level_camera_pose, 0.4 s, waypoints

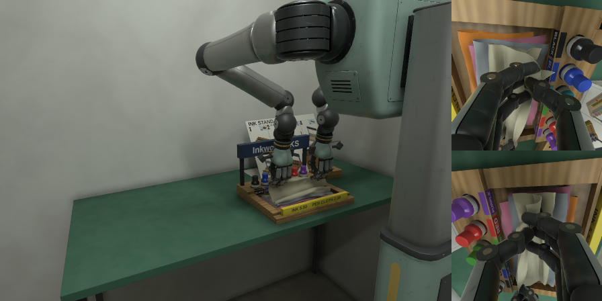R 344 399 1063, -8 98 17, 42 19 -89, 0, tips 0 1 141, 23 3 144, 0 15 148, -23 4 144. L 178 402 1009, -8 98 18, -41 -20 89, 0, tips 0 7 145, 23 5 144, 0 -9 149, -23 1 144. Base. Camera 490, -1 26 97, 100 3 0
R586600516492598517542519411000t500500500i500500500m500500500r500500500 L545600502492598518459480589000t500500500i500500500m500500500r500500500 B500500500

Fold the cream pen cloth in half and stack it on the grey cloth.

R588594512494599513542514410000t500507496i500501500m500488496r500499500 L547594498494599514459485590000t500485492i500501499m500515494r500502499
